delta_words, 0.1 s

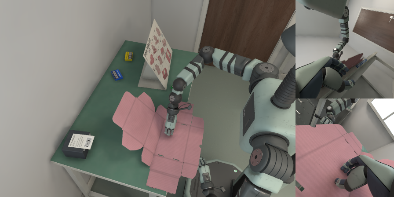R 132 1034 650, 2 100 5, -29 6 -96, 26, tips 13 20 104, 17 57 105, 4 59 105, -10 59 103. L 281 1102 499, -18 44 88, 9 90 -43, 25, tips 13 -20 104, 17 -58 105, 3 -58 105, -10 -59 102. Base. Camera 1830, 0 76 65, 100 0 0

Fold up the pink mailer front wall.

R right 1 down 7 away 2 tipaway 1 open 5t500500500i500508501m500502501r500500500 L left 7 up 1 away 5 tipaway 0 open 1t500500500m500500500r500500500 B500500500
